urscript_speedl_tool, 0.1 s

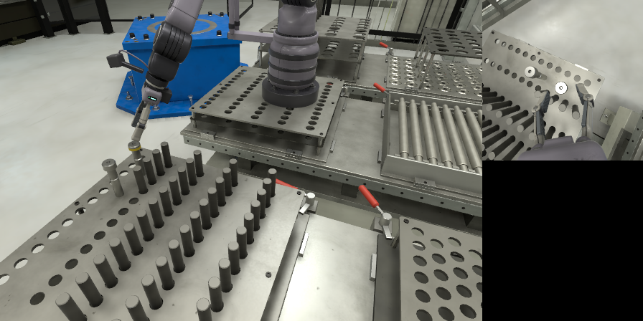R -230 330 546, -49 86 -15, -29 -1 96, 48. Camera 546, 0 61 79, 100 1 0

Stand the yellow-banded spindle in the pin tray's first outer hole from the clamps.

speedl(in_tool([0.000, 0.000, 0.000, 0.00, 0.00, 0.00]), a=5)
rq_move(123)
